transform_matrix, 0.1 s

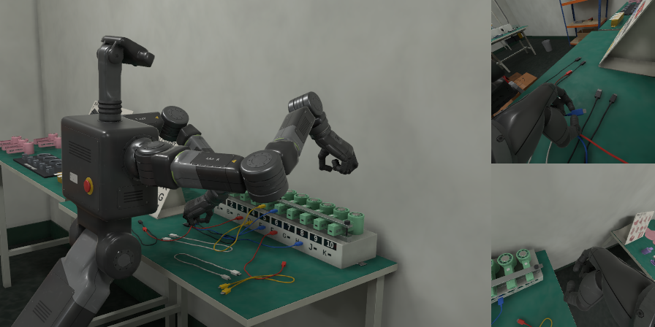R 472 -427 321, 14 26 -96, 65 -75 -11, 11, tips 17 29 106, 18 66 107, 6 43 74, -10 41 66, -22 39 60. L 374 113 40, 26 31 -92, 77 -64 0, 2, tips 18 -34 107, 19 -57 109, 7 -45 65, -10 -42 58, -21 -41 53. Base. Camera -779 -1593 776, 60 76 -25, 78 -62 1
right matrix: 0.745 0.652 0.142 0.472 0.607 -0.751 0.259 -0.427 0.276 -0.107 -0.955 0.321; gripper: 0.011; thumb: 0.017 0.029 0.106; index: 0.018 0.066 0.107; middle: 0.006 0.043 0.074; ring: -0.010 0.041 0.066; little: -0.022 0.039 0.060
left matrix: 0.583 0.771 0.255 0.374 0.705 -0.637 0.312 0.113 0.403 -0.002 -0.915 0.040; gripper: 0.002; thumb: 0.018 -0.034 0.107; index: 0.019 -0.057 0.109; middle: 0.007 -0.045 0.065; ring: -0.010 -0.042 0.058; little: -0.021 -0.041 0.053
base: 0.000 0.000 0.000

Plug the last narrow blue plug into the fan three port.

right matrix: 0.745 0.652 0.143 0.472 0.607 -0.751 0.259 -0.427 0.276 -0.106 -0.955 0.321; middle: 0.006 0.044 0.074; little: -0.021 0.039 0.060
left matrix: 0.583 0.771 0.255 0.375 0.705 -0.637 0.312 0.112 0.403 -0.002 -0.915 0.053; gripper: 0.000; thumb: 0.018 -0.037 0.105; index: 0.020 -0.051 0.106
